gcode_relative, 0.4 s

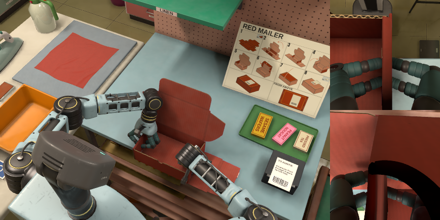R 488 -106 824, 40 3 -92, -6 100 1, 0, tips 19 -5 107, 19 7 107, -19 6 106, -19 -7 107. L 452 116 834, -45 3 -89, 0 100 4, 4, tips 19 10 107, 19 -9 106, -19 -10 107, -19 10 107. Base. Camera -118 -341 2011, 52 31 -79, 48 -88 -3

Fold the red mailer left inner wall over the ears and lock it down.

T1 G91 G1 X0.0 Y0.0 Z0.0 A0.0 B0.0 C0.0 S0.2
T2 G91 G1 X0.1 Y0.0 Z-3.5 A0.0 B0.0 C0.0 S0.0
T2 M100 (ring) 0.0 0.4 1.2
